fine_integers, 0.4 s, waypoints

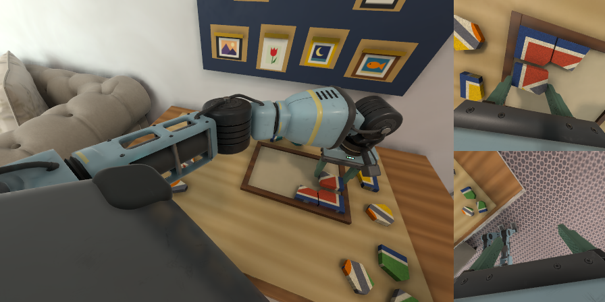R 376 -446 333, 0 0 -100, 0 -100 0, 110. L 633 37 58, 1 0 -100, -41 91 0, 66. Base. Head 43 46. Camera 197 55 477, 51 48 -71, 68 -73 0
37625,-44638,33275,31406,0,12,11000,63310,3652,5774,-6605,30645,-53,6607,0,0,0,7490,7958

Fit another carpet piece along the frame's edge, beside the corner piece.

37617,-44601,33297,31414,-1,20,11000,63405,2859,5631,-6014,30756,-152,6350,3,-3,-4,7488,7958
